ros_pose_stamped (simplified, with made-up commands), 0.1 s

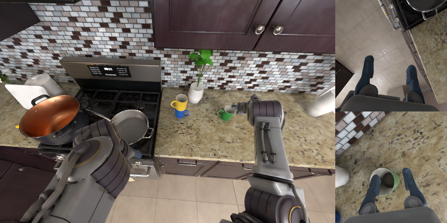R 290 -737 1049, 31 -57 -76, -92 -39 -8, 49. L 369 -10 1296, 0 0 -100, 0 -100 0, 72. Base. Camera 216 -48 1684, 46 -39 -80, -65 -76 0
right_pose: {position: {x: 0.2897, y: -0.7369, z: 1.0494}, orientation: {x: 0.777, y: -0.527, z: 0.307, w: 0.157}}
right_gripper: {position: 0.0490}
left_pose: {position: {x: 0.3686, y: -0.0104, z: 1.2964}, orientation: {x: -1.000, y: 0.000, z: 0.000, w: 0.000}}
left_gripper: {position: 0.0720}
base: {forward: 0.0000, left: 0.0000, turn_left: 0.000}

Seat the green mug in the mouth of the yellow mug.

right_pose: {position: {x: 0.2908, y: -0.7357, z: 1.0244}, orientation: {x: 0.777, y: -0.527, z: 0.307, w: 0.157}}
base: {forward: 0.0001, left: 0.0000, turn_left: 0.000}
